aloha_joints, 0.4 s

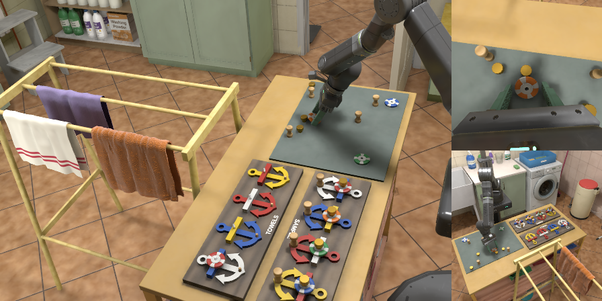R joints 27 58 75 35 31 -69, 624 -269 32, 45 11 -89, 25 -97 1, 62. Torso joints 537. Base. Camera 199 1127 1109, 39 -67 -64, -90 -41 -12
[0.466, 1.009, 1.301, 0.614, 0.540, -1.202, 0.57, 0.537, 0.000, 0.000, 0.000]

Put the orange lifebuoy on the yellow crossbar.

[0.464, 1.012, 1.297, 0.612, 0.541, -1.198, 0.39, 0.538, 0.000, 0.000, 0.000]
